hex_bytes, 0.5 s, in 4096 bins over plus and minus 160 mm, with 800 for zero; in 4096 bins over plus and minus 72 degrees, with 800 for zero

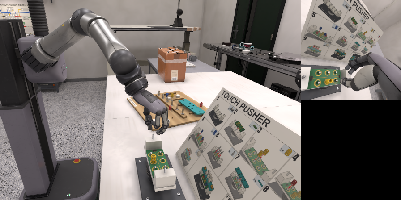R 18 290 473, 0 100 1, 85 1 -53, 19, tips 13 24 105, 20 55 106, 5 55 105, -9 34 55. Base. Camera 1220, 1 39 92, 100 -2 0

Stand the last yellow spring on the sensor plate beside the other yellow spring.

81F7FC7FA800800800C43800800800800800800800800800800800800A71D2780A
